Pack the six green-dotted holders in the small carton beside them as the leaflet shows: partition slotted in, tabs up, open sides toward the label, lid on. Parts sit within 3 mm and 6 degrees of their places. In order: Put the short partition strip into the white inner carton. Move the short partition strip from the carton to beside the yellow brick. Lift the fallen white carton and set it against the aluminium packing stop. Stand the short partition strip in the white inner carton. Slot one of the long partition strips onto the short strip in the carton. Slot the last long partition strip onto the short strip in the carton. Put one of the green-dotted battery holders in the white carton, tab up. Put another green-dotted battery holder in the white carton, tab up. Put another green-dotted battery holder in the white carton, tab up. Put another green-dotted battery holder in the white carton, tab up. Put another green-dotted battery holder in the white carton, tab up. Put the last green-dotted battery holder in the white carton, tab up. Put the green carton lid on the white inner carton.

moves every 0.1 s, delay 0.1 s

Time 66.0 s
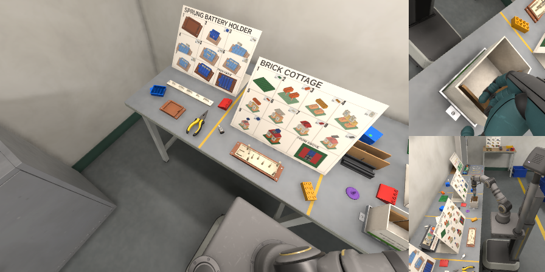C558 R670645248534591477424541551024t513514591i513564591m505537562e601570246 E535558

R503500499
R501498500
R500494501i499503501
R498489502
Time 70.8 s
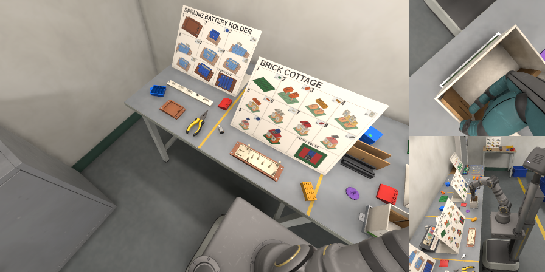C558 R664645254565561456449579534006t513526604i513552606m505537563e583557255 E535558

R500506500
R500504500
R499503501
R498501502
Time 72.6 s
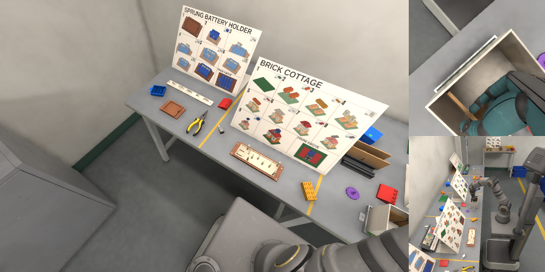C558 R662647256565561456449579534006t513526605i513552606m505537563e582556255 E535558

R501500500510500515500
R502501500512500517500
R502502499513500519500
R502502499514500519500
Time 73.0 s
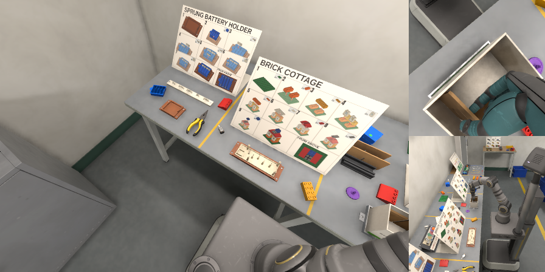C558 R662647256555575462438567542006t513526605i513552606m505537563e586558253 E535558

R501502499514500519500
R501502500512500517500
R501501500508500512500
hold
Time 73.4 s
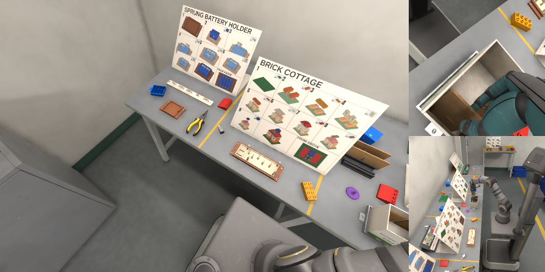C558 R662649257534591477425541552006t513526605i513552606m505537563e596565249 E535558

hold
Rt500503500i501496500
Rt500505500i501494500
Rt500505500i501494500
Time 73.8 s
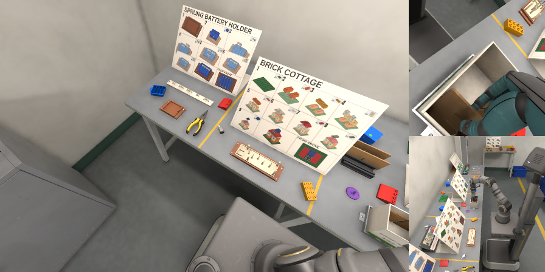C558 R662649257531593479423537552004t513527605i513551606m505537563e597566249 E535558

Rt500505500i501494500
Rt500505500i501494499
Rt500505500
Rt500503499
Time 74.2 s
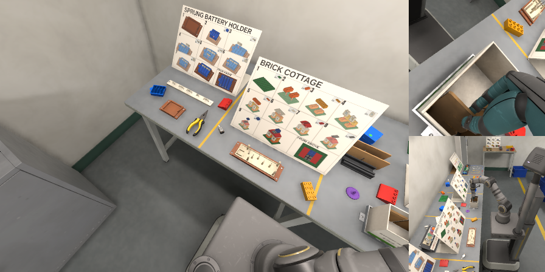C558 R662649257531593479424538552000t513531605i514546606m505537562e597566249 E535558

Rt501507497i501493497m500500498
Ri501492497m500500497
Rt501508497i501491497
Rm500500497
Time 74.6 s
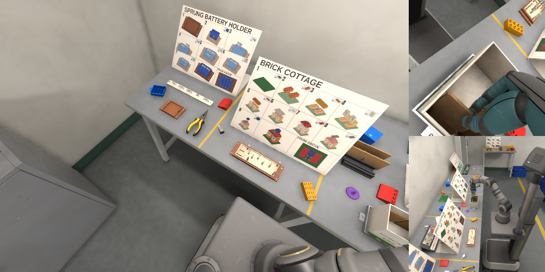C558 R662649257531593479424538552000t513532604i514544605m505537561e597566249 E535558

R500497501501500502500m500500497
R499493501503500504500
R499487501506500508500
R499481501508500512500m500500497
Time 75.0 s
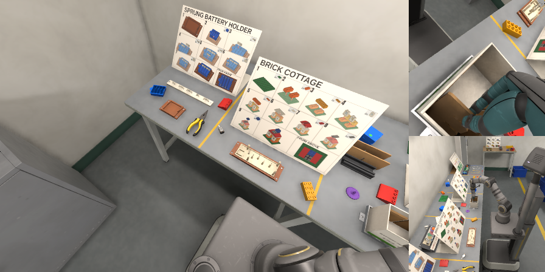C558 R661648257529594480423535553000t513532604i514544606m505537558e597566248 E535558

R499474501510500515500
R500470501511500516500
R500473500509500514500
R500479500507500511500
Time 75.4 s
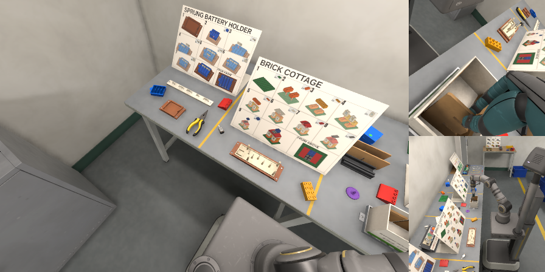C558 R660638258511599493418514556000t513532604i514544606m505537555e603572244 E535558

R500483500506500508500
R500485500505500507500
R500490500
hold
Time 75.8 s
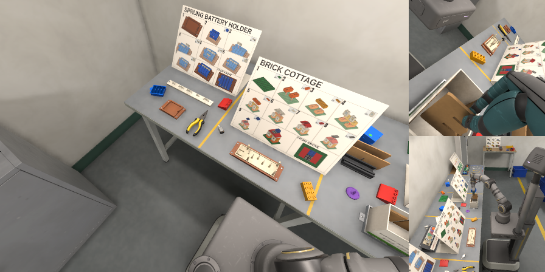C558 R660632258501600500417501556000t513532604i514544606m505537555e606576242 E535558

hold
hold
R498500498
R496500496
R493497492
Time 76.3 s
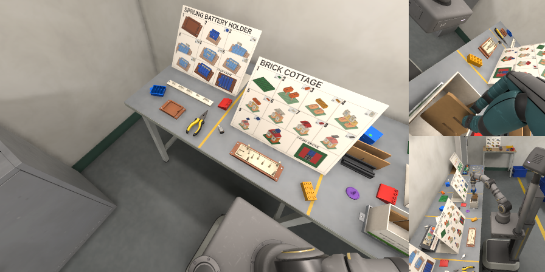C558 R660632257500600500417500556000t513532604i514544606m505537555e605575242 E535558

R491493490
R487491487
R484492485
R482494482
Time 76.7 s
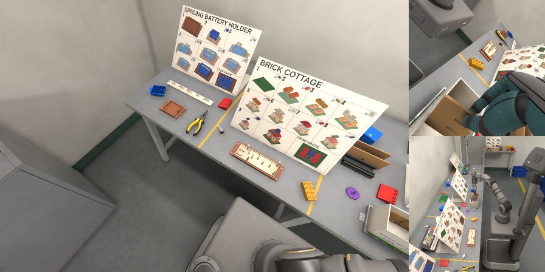C558 R656630254500600500417500557000t513532604i514544606m505537555e602570241 E535558

R481497480
R480502480
R480506481
R483509483
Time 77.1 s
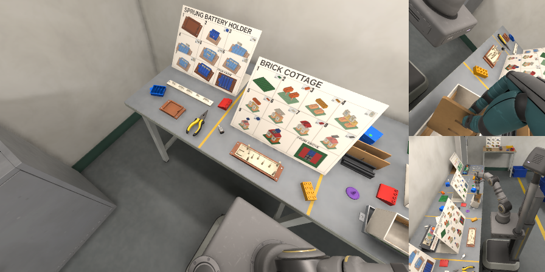C558 R649629247501600500418500557000t513532604i514544606m505537555e596564238 E535558

R485510486
R489510489
R490508493
R489502500
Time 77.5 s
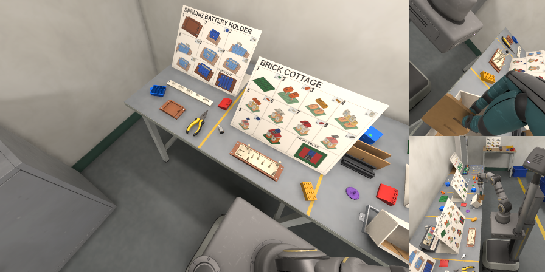C558 R644633242500600500417500557000t513532604i514544606m505537555e594562237 E535558

R484495508
R477491517
R471491523
R466494528
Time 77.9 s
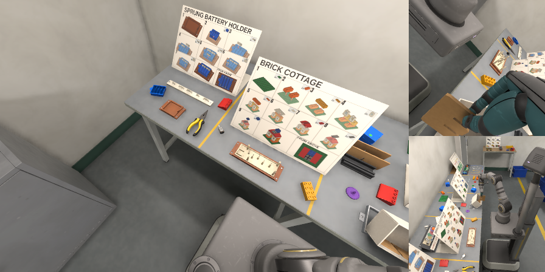C558 R639632244501600500418501557000t513532604i514544606m505537555e589558238 E535558

R463497532
R461500535
R462504536
R467510535
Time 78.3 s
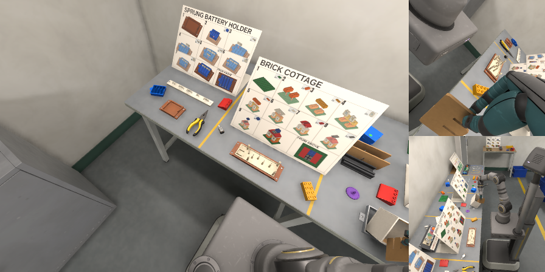C558 R626631254501600500417501556000t513532604i514544606m505537555e579551240 E535558

R472517535
R479523534
R484526531
R489524526
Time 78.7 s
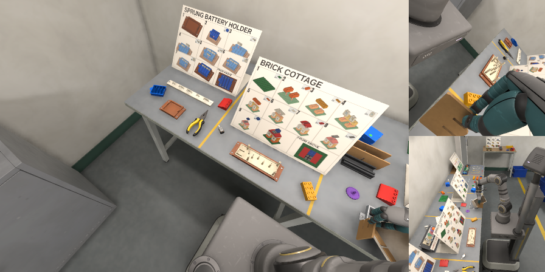C558 R615637268500600499417501556000t513532604i514544606m505537555e574550242 E535558

R492519520
R495511512
hold
hold
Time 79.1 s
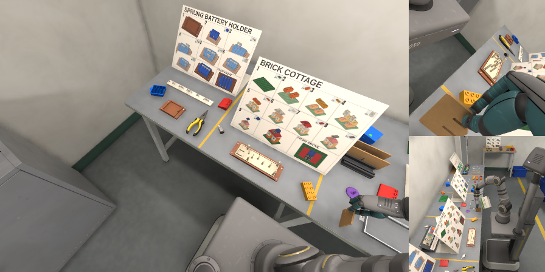C558 R612643275500600500417500556000t513532604i514544606m505537555e575550244 E535558

hold
hold
hold
hold
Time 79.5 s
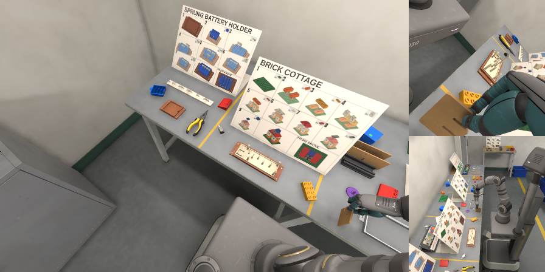C558 R612644275500600500417500556000t513532604i514544606m505537555e575550244 E535558

hold
hold
hold
E491502
E469506
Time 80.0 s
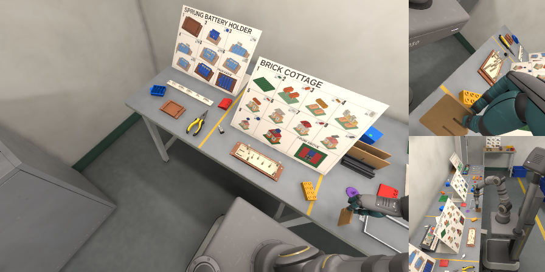C558 R612643275500600500417500556000t513532604i514544606m505537555e575550244 E535558

E436511
E402517
E374522
E358525
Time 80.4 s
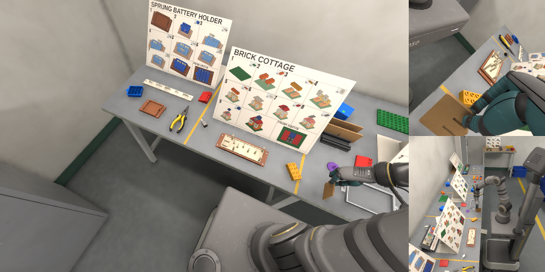C560 R602643297500600500408500539000t513532604i514544606m505537555e572550259 E523560

E355525
E367523
E392519
E427513
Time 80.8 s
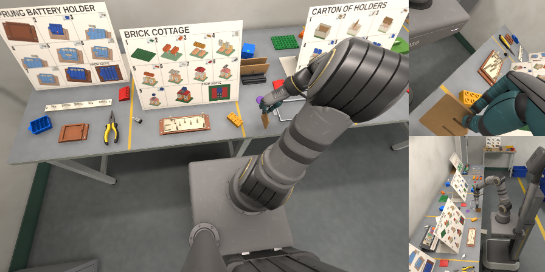C566 R551642344500600500402500481000t513532604i514544606m505537555e547548296 E490566

hold
hold
hold
hold
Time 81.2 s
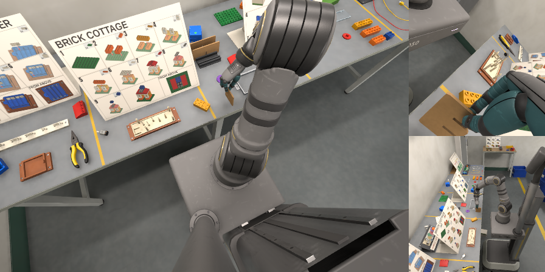C569 R523641353500600500410500457000t513532604i514544606m505537555e531548306 E475569

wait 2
R501500502
R507500508499500502500
R514499517498500503500t499508498m500501499
R523498527498501505500
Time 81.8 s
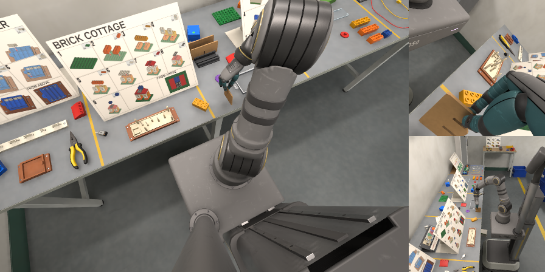C569 R523641354500600500410500457000t513532604i514544606m505537555e531548307 E475569

R528497534497501506500
R532497538497501507500
R533498540497501507500e518531537
R533499537497501506500t502508497e518532534
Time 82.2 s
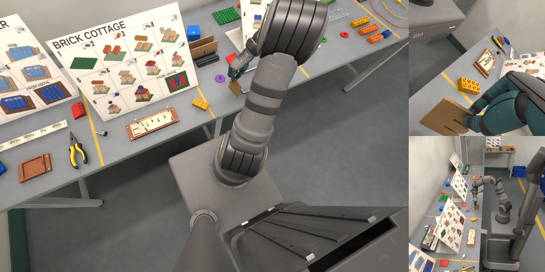C569 R531640365493600496410492458000t511532605i514544606m505538554e536555318 E475569

R530501532498501505500e517532529
R527504524499501503500
R524509516
R517512508
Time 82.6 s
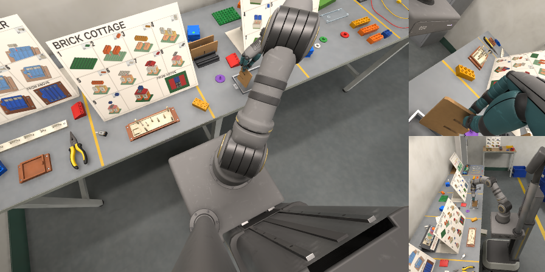C569 R542640376486599493410484459000t512532604i514544606m505538554e542566328 E475569

R511514501500500500500
R506509494
R506502489
R507496485
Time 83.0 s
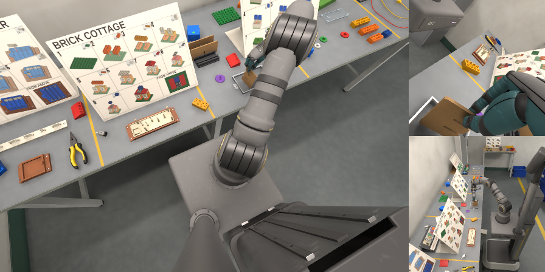C569 R547645377485599493410484459000t512532604i514544606m505538554e545570330 E475569

R508494482
R510495479
R511497477
R511502477
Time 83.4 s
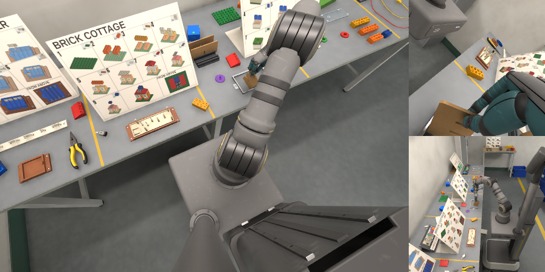C569 R550643372485599493410484459000t512532604i514544606m505538554e545566327 E475569

R510506477
R510510479
R510512480
R509514482
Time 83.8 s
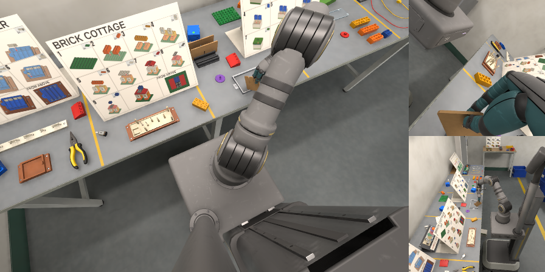C569 R554645363485599493410484459000t512533604i514544606m505538554e547563323 E475569

R506514484t503508498
R497504486
R486493489
R471486490
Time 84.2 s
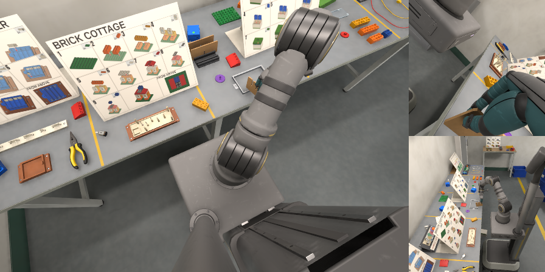C569 R556649357485599493410484459000t512532605i514544606m505538554e546561321 E475569

R460487491
R451491491
R447494492
R447497495
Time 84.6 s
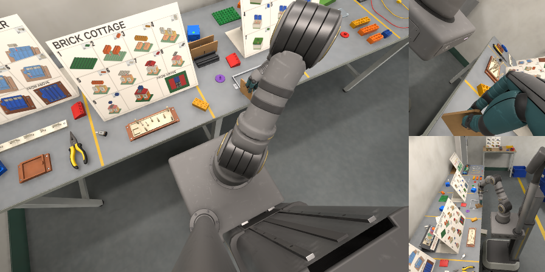C569 R544645354486599493410484459000t513532605i514544606m505538554e541556317 E475569

R451500497
R459501501
R467502502
R480501503
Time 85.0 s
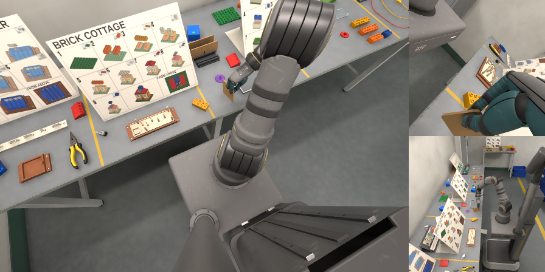C569 R526645353486599493410484459000t513532605i514544606m505538554e535552313 E475569

hold
hold
hold
hold
hold
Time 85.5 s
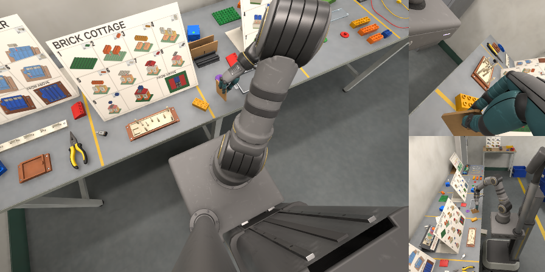C569 R521645353485599493410484459000t513532605i514544606m505538554e534552313 E475569

R499502502501500499500
R499505504502500497500
R498507506502500496500
R498507506502500496500
R499509501501500497500
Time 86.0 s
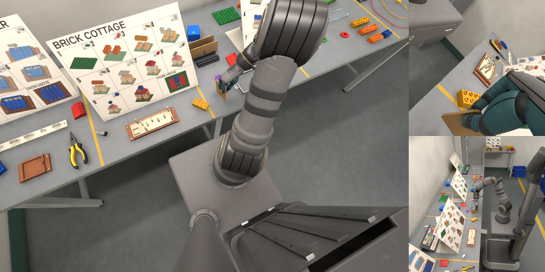C569 R521647355489599495410488459000t513532605i514544606m505538554e534552314 E475569

R502511496
R504513492
R505513491
R504512492
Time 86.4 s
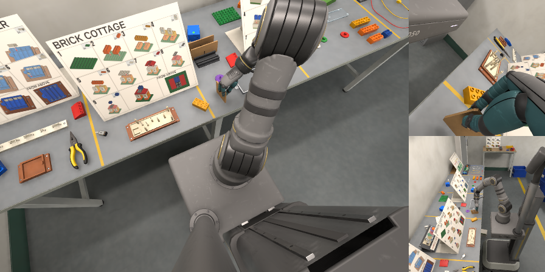C569 R522651353491599496409490459000t513532605i514544606m505538554e534552315 E475569

R502509495
R501505498
hold
hold
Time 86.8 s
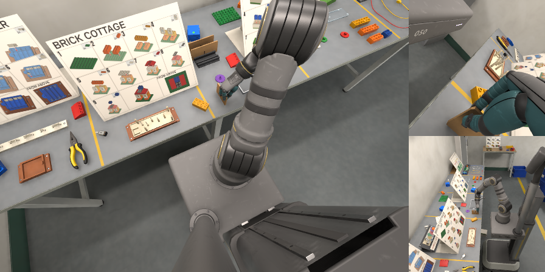C569 R522654351491599496409490459000t513532605i514544606m505538554e535553316 E475569

R500500500
R500501500t501506498i501494498
Rt500502499i500498499
Rt500499500i500501500
Rt500498500i500501500
Rt500498500i500502500
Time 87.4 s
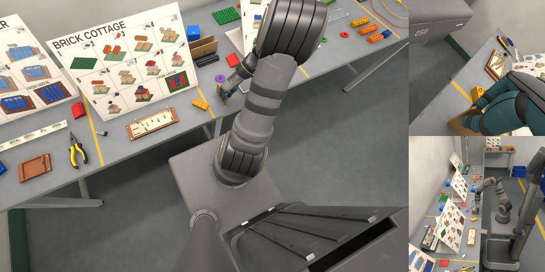C569 R522654351491599496409490459000t513532605i514545606m505538554e535553316 E475569

Rt501497500i500502500
Rt500495500i499507500m500500501
Rt500491500i499511500m500498503
Rt500493500i499509500m500499503
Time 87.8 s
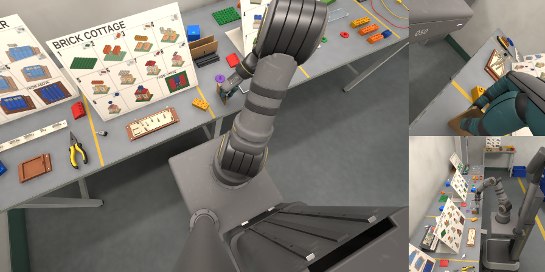C569 R522654351491599496409490459004t513528605i513549606m505538554e535553316 E475569

Rt500496500m500498504
Rm500498504
Rm500499503
Rm500500502
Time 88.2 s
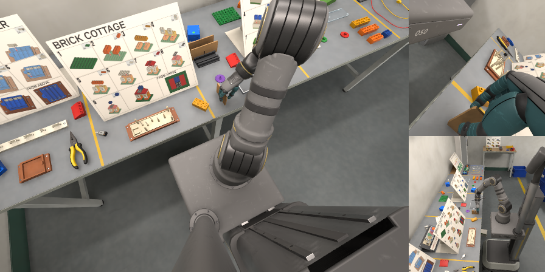C569 R522654351491599496409490459011t513522605i513557606m505535559e535553316 E475569

hold
R500499500m500501501
R500493500m500501501
R500486500m500501501
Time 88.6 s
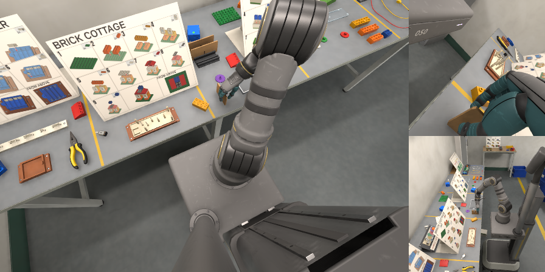C569 R522654351491599496409490459012t513522605i513557606m505535560e535553316 E475569

R500476501m500501501
R500470501m500501502
R498471504501500498500
R496477506502500495500
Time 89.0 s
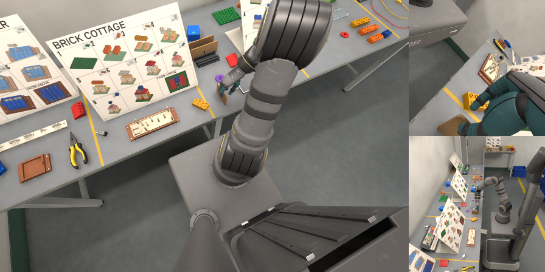C569 R522645351491600496409490459012t513522605i513557606m505536562e533551311 E475569

R494482509503500493500
R494485509503500493500
R496490507503500495500
hold
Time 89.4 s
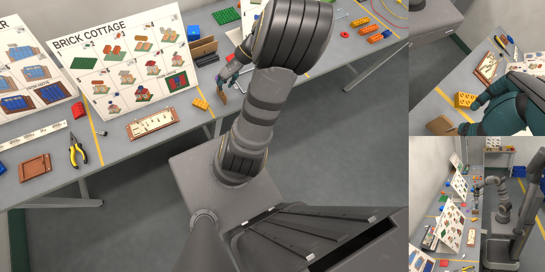C569 R521638355499600500409499459012t513522605i513557606m505537563e530548306 E475569

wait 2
E499500
E487498
E465495
E435491
